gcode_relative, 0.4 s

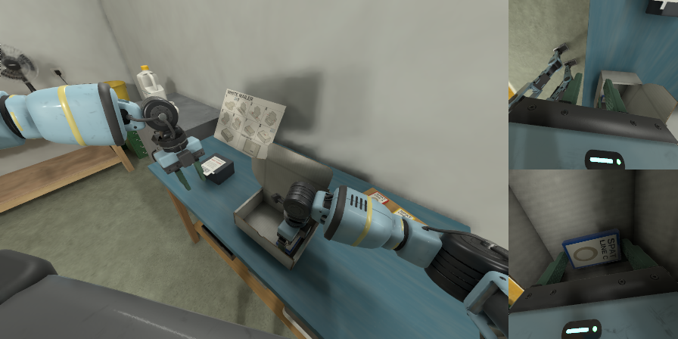R 445 -47 17, 3 -3 -100, 87 -49 4, 99. L 467 265 202, -4 -19 -98, 82 -57 8, 40. Base. Camera 148 17 564, 74 15 -66, 20 -98 0

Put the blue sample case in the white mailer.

T1 G91 G1 X0.3 Y0.0 Z22.6 A0.0 B0.0 C0.0 S98.9
